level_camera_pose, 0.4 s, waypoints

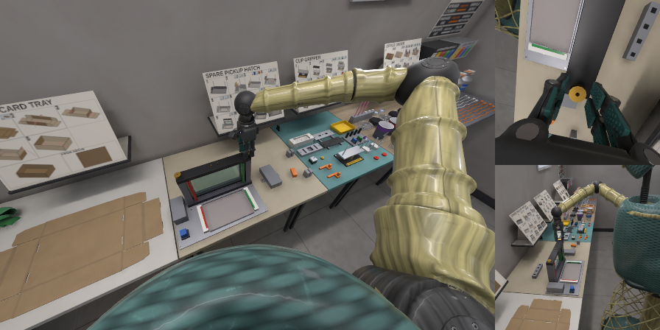R -4 525 556, 0 100 0, -41 0 91, 39. Base. Head -11 48. Camera 762, 0 75 67, 100 0 0
R499631389500600500459500591039 B500500500 E500500

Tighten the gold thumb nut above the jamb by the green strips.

R499631389500600500406500534039
